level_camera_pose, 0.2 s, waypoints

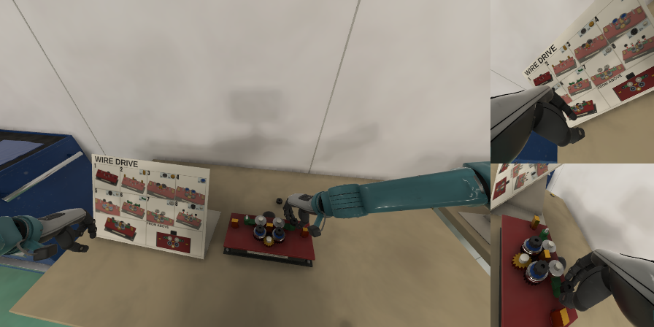R 160 494 338, 0 100 0, -48 0 88, 22, tips 15 27 125, 24 65 125, 7 63 126. L -408 435 237, 0 100 0, 10 0 -99, 9, tips 15 -29 125, 15 -64 125, 6 -44 74. Base. Camera 598, 0 61 79, 100 0 0
R540624334500600500452500588022t500500500i500500500m500500500 L398609309500600500510500401009t500500500i500500500m500500500 B500500500

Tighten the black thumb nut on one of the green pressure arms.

R540624335500600500452500588008t501513496i499493498m499491497 L398609309500600500510500401010
